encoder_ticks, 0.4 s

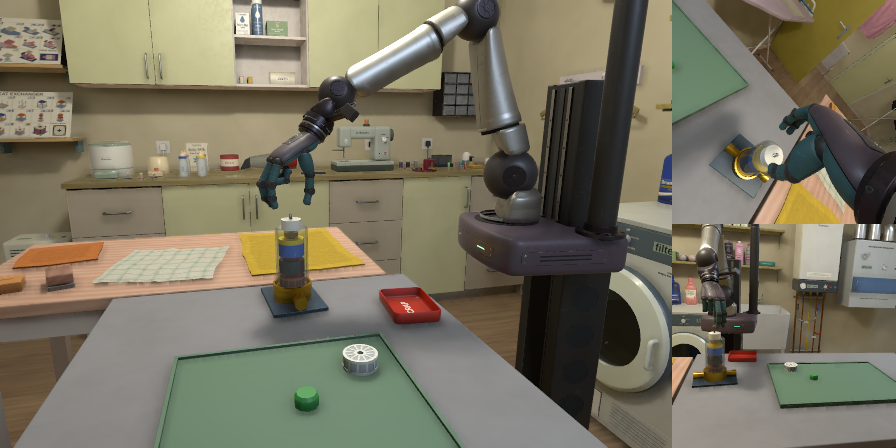R joints 17 16 24 104 13 26 -30, 558 82 1042, 1 0 -100, 91 41 1, 58, tips 15 11 124, 23 83 126, 6 83 125, -10 40 66, -22 39 59. Torso joints 663. Base. Camera 549 941 1187, -9 -97 -22, -100 10 0
2243,2232,2320,3227,2194,2348,1707,58,15,11,124,23,83,126,6,83,125,-10,40,66,-22,39,59,663,0,0,2048

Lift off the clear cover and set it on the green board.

2261,2233,2318,3232,2202,2345,1693,57,15,11,124,23,83,126,7,83,125,-10,40,66,-21,40,59,663,0,0,2048
